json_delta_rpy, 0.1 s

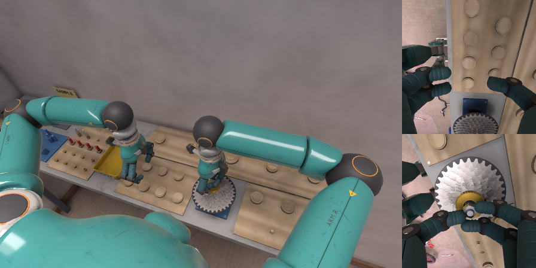R 335 -51 126, 0 2 -100, 96 -29 -1, 1, tips 0 -13 130, 12 15 132, -12 -3 126. L 309 171 140, -1 2 -100, 100 -1 -1, 45, tips 0 32 130, 12 -30 131, -12 -31 131. Base. Camera 13 -206 749, 59 31 -74, 36 -93 -10

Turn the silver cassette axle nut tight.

{"right": {"position": {"x": -0.3, "y": 0.4, "z": 0.0}, "rotation": {"roll": 0.0, "pitch": -0.2, "yaw": -3.9}, "grip": 0.00}}
